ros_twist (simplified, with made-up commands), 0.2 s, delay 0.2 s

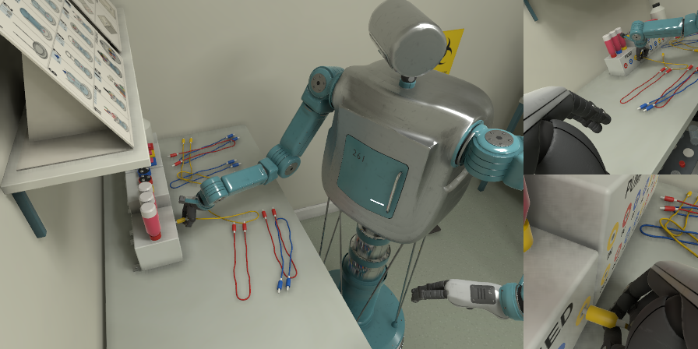R 510 -416 38, 49 0 -87, -38 -90 -21, 0, tips 14 43 106, 20 52 108, 7 45 62. L 292 327 250, -18 -34 -92, -64 75 -15, 96, tips 15 12 123, 21 -106 124, 4 -106 125. Base. Camera 884 410 978, -51 -58 -64, -75 66 0

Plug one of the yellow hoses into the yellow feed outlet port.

right_twist: {linear: {x: 0.000, y: 0.000, z: 0.000}, angular: {x: 0.00, y: 0.00, z: 0.00}}
right_gripper: {position: 0.014}
right_thumb: {thumb_x: 0.003, thumb_y: -0.016, thumb_z: 0.001}
right_index: {index_x: -0.004, index_y: 0.016, index_z: -0.006}
right_middle: {middle_x: -0.001, middle_y: -0.002, middle_z: 0.023}
left_twist: {linear: {x: 0.000, y: 0.000, z: 0.000}, angular: {x: 0.00, y: 0.00, z: 0.00}}
left_gripper: {position: 0.096}
left_thumb: {thumb_x: 0.000, thumb_y: 0.000, thumb_z: 0.000}
left_index: {index_x: 0.000, index_y: 0.000, index_z: 0.000}
left_middle: {middle_x: 0.000, middle_y: 0.000, middle_z: 0.000}
cmd_vel: {linear: {x: 0.000, y: 0.000}, angular: {z: 0.00}}
